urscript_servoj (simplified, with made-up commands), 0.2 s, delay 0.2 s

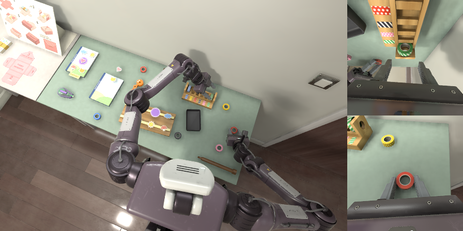R joints 44 75 -89 126 3 -41 -102, 467 -208 17, 72 17 -67, 23 -97 0, 40. L joints 72 17 -67 52 -72 12 25, 617 -13 99, 0 -66 -75, 100 -6 6, 61. Torso joints 693. Base. Camera 81 33 1151, 30 10 -95, 33 -94 1
right: servoj([0.7650, 1.3132, -1.5446, 2.2039, 0.0480, -0.7164, -1.7741])
right: rq_move(162)
left: servoj([1.2621, 0.3002, -1.1608, 0.9132, -1.2589, 0.2037, 0.4343])
left: rq_move(114)
set_torso([0.693])
set_base([0.000, 0.000, 0.0000])

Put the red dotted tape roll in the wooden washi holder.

right: servoj([0.8995, 1.3001, -1.3633, 2.2667, -0.4375, -0.6846, -1.2319])
right: rq_move(170)
left: servoj([1.2162, 0.5210, -1.1480, 1.3286, -1.1628, 0.0835, 0.2320])
set_base([0.000, 0.000, -0.0002])
